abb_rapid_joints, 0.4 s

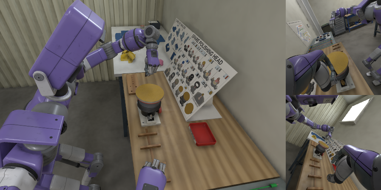R joints 99 105 -59 110 157 -65 -68, 383 -323 222, 21 43 -88, 37 80 48, 38, tips 15 20 124, 21 73 125, 4 73 125, -12 74 122. L joints 117 54 -58 83 120 -100 -39, 486 225 210, -20 -3 -98, -14 99 0, 0, tips 17 -38 106, 19 -52 108, 6 -44 64, -10 -42 57. Torso joints 366. Base. Camera 320 -509 703, 15 75 -65, 98 -17 3
T_ROB_R: MoveAbsJ [98.9,104.8,-58.7,109.8,156.9,-64.6,-68.3], vmax, fine, tool0;
T_ROB_R: g_MoveTo 37.5;
T_ROB_R: Set_thumb [14.9,20.5,124.2];
T_ROB_R: Set_index [20.6,73.0,125.4];
T_ROB_R: Set_middle [3.7,73.0,124.8];
T_ROB_R: Set_ring [-12.4,73.7,121.9];
T_ROB_L: MoveAbsJ [116.5,53.6,-58.2,83.1,120.1,-99.8,-38.7], vmax, fine, tool0;
T_ROB_L: g_MoveTo 0.0;
T_ROB_L: Set_thumb [17.4,-37.6,105.9];
T_ROB_L: Set_index [19.1,-51.5,107.9];
T_ROB_L: Set_middle [6.3,-44.5,64.1];
T_ROB_L: Set_ring [-9.9,-42.1,57.2];
Set_torso [365.5];
Set_base [0.0,0.0,0.0];

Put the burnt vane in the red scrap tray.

T_ROB_R: MoveAbsJ [98.9,104.8,-58.6,109.9,156.8,-64.5,-68.1], vmax, fine, tool0;
T_ROB_R: Set_thumb [15.5,20.6,124.3];
T_ROB_R: Set_index [20.6,72.9,125.5];
T_ROB_R: Set_middle [3.6,72.9,124.8];
T_ROB_R: Set_ring [-12.4,74.3,121.9];
T_ROB_L: MoveAbsJ [116.5,53.7,-58.2,83.0,120.2,-99.8,-38.9], vmax, fine, tool0;
T_ROB_L: g_MoveTo 0.4;
T_ROB_L: Set_thumb [18.2,-40.2,104.7];
T_ROB_L: Set_index [19.3,-47.8,105.8];
T_ROB_L: Set_middle [6.3,-44.6,64.1];
T_ROB_L: Set_ring [-9.8,-41.7,57.5];
Set_base [15.8,-60.3,0.0];
